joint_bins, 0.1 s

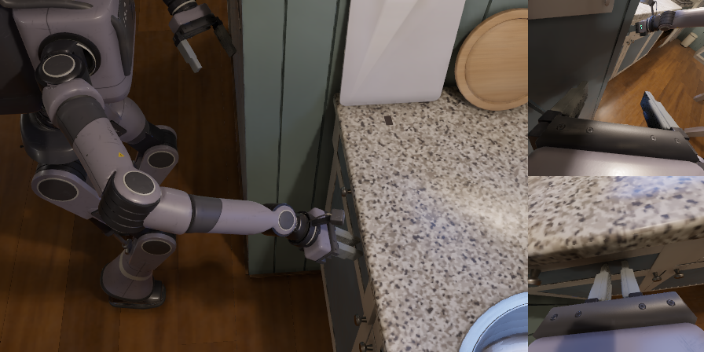R joints 90 67 -122 82 -137 13 59, 591 -480 829, 79 0 -62, 1 -100 0, 21. L joints 45 33 -66 143 28 -68 -134, 324 -18 947, 46 -73 -51, -79 -60 14, 94. Torso joints 333. Camera 348 -1100 1935, 5 59 -80, 100 -8 1

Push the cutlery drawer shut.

130 124 125 123 134 126 125 57 128 128 128 128 128 128 128 255 128
